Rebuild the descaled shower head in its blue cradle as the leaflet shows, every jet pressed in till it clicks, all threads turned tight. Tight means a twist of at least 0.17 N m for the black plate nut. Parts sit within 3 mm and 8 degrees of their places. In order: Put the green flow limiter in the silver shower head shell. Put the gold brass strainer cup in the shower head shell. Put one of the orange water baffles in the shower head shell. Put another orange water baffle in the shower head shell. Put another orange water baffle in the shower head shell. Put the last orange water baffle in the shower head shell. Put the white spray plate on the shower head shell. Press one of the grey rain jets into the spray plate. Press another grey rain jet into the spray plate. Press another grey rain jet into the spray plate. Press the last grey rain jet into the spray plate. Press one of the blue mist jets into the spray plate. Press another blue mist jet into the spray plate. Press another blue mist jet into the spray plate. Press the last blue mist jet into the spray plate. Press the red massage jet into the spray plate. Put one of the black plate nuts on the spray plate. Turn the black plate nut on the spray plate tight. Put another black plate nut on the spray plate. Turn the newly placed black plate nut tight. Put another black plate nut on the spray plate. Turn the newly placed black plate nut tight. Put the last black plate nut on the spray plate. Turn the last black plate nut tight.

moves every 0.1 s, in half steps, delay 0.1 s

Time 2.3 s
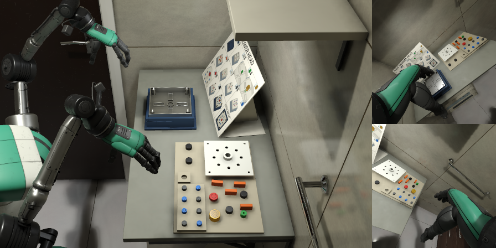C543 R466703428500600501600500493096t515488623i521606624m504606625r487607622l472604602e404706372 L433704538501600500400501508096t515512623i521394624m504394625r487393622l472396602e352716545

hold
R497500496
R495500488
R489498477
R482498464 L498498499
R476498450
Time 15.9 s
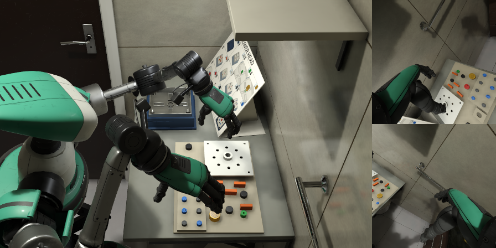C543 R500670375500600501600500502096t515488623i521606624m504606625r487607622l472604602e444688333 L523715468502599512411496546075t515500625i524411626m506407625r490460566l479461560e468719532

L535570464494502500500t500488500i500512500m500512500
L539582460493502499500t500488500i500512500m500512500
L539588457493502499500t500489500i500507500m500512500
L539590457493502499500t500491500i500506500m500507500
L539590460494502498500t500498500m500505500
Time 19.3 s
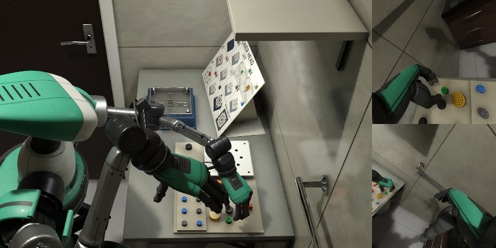C543 R500670375500600501600500501096t515488623i521606624m504606625r487607622l472604602e444688333 L536776439502600498445503583030t515476624i524431625m506431625r490460566l478461560e468749520

L494512498
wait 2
L500500500
hold
L498500499500502500500
hold
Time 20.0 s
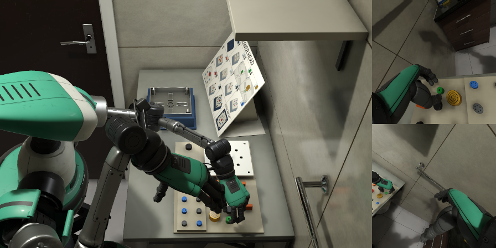C543 R500670375500600501600500501096t515488623i521606624m504606625r487607622l472604602e444688333 L535778438502600498449503586030t515476624i524431625m506431625r490460566l478461560e467750520

hold
hold
L500506503
L500512503502498501500
L499518502
L498522499500500500500
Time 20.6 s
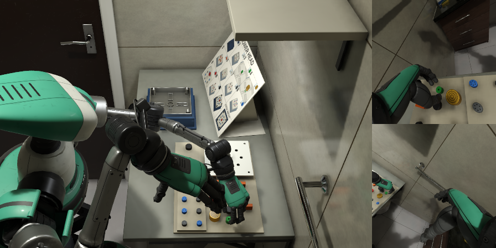C543 R500670375500600501600500502096t515488623i521606624m504606625r487607622l472604602e444688333 L535780438501600498449502586030t515476624i524431625m506431625r490460566l478461560e467750520

L500520500
L500514500
L500508500
hold
L500502500
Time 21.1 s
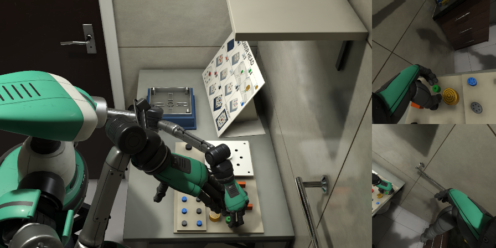C543 R500670375500600501600500501096t515488623i521606624m504606625r487607622l472604602e444688333 L535784438501600498449502586030t515476624i524431625m506431625r490460566l478461560e466752520

hold
hold
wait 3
L497498500
hold
hold
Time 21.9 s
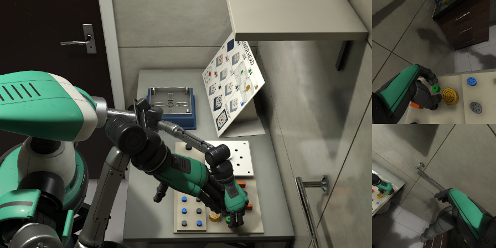C543 R500670375500600501600500501096t515488623i521606624m504606625r487607622l472604602e444688333 L535784438501600498449502586030t515476624i524431625m506431625r490460566l478461560e466752520

hold
Lt500495500i500505500m500505500
L500498497
Lt500495500i500505500m500505500e503494503
Lt500495500i500505500m500505500
Li500505500m500505500
L500498500t500496500i500506500m500505500
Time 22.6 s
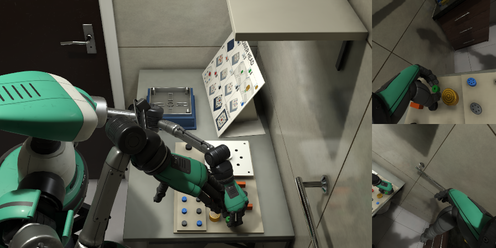C543 R500670375500600501600500501096t515488623i521606624m504606625r487607622l472604602e444689333 L535784438501600498449502586017t515470625i524438626m506438626r490460566l478461560e467751520

Lt500501500i500506500m500500499
Li500506500
Lt500497499i500501499m500502499
Lt500490498i499502499m500505499r500500499l500500499
L500498500t501486496i499503498m500506498r500500497l501500497
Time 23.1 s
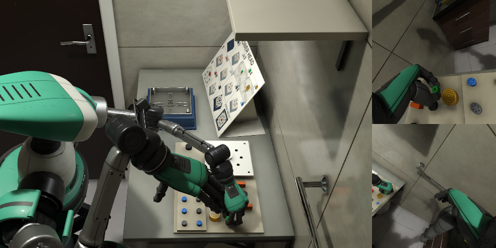C543 R500670375500600501600500502096t515488623i521606624m504606625r487607622l472604602e444689333 L535784438501600498449502586014t515470625i524444626m506439625r490460566l478461560e467751520

L500494500m500506498
L500486500t501489497i499505498r500500497l501499497
L497476503m500507497r500500497l501500498
L493464515500496500500t500490497r500500497l500500498
L488458532500492500500r500500497l500500498
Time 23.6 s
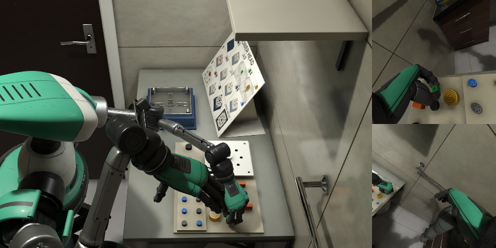C543 R500670375500600501600500501096t515488623i521606624m504606625r487607622l472604602e444689333 L535780439501600498449503586011t516468624i524444625m506439625r490460562l479460556e467750522

L479460556500488500500
L471466578500484500500t501488497m500508497r500500497l500499498
L466474592499480502500t501487496l500499498
L463478600500478503500t501486495i499505498m499509496r499499498l500499498
L460482603502476501500e440482583
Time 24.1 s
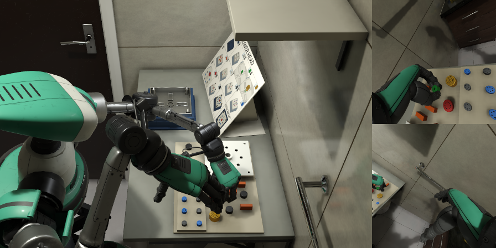C543 R500670375500600501600500502096t515488623i521606624m504606625r487607622l472604602e444689333 L528771457502600497437503578011t516468624i524444625m507439625r491460558l479459552e457748539

L462484604502476501500t501486496r500499499l500499499
L462488604500476500500r500499499
L461488605499478502500
L461490605500478503500
L462490604502476501500r500498499
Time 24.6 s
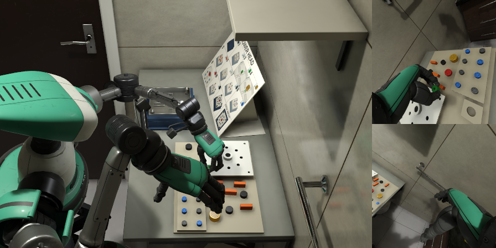C543 R500670375500600501600500502096t515488623i521606624m504606625r487607622l472604602e444689333 L517767485503600498422503562011t516467624i524444625m506439625r490459557l478458551e437741559

L462492604502476501500
L459492604502476501500
L459492604500478500500
L462492604500478500500
L462492604500476503500
